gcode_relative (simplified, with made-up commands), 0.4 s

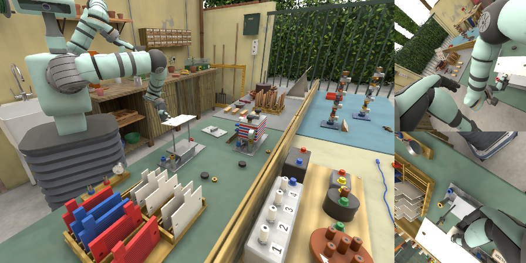R 399 -190 196, 17 -98 5, -2 -6 -100, 0, tips 13 34 104, 18 46 106, 3 46 106. L 283 -46 452, -1 1 -100, -100 -3 1, 81, tips 13 10 103, 18 -89 104, 3 -90 105. Base. Camera 106 -1010 537, 43 79 -44, 87 -49 -3

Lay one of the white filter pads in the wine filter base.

T1 G91 G1 X3.8 Y3.0 Z-1.4 A-0.4 B-0.5 C0.4 S0.4
